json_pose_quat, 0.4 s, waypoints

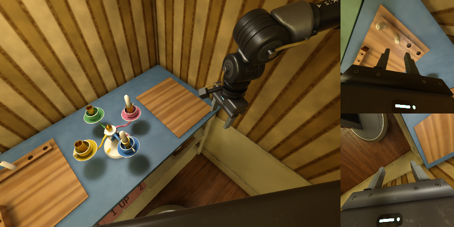R 410 -234 1081, 0 0 -100, 97 24 0, 70. L 465 657 921, 1 -1 -100, 87 -49 1, 40. Base. Camera 123 -11 1530, 59 -9 -80, -16 -99 0
{"right": {"position": [0.410, -0.234, 1.081], "rotation": [0.001, 0.618, 0.786, 0.001], "gripper": 0.070}, "left": {"position": [0.465, 0.657, 0.921], "rotation": [0.005, 0.864, 0.504, 0.001], "gripper": 0.040}, "base": [0.000, 0.000, 0.000]}

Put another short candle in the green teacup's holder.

{"right": {"position": [0.411, -0.234, 1.081]}, "left": {"position": [0.472, 0.671, 0.901], "rotation": [0.003, 0.834, 0.551, 0.000]}, "base": [0.000, 0.000, -0.001]}
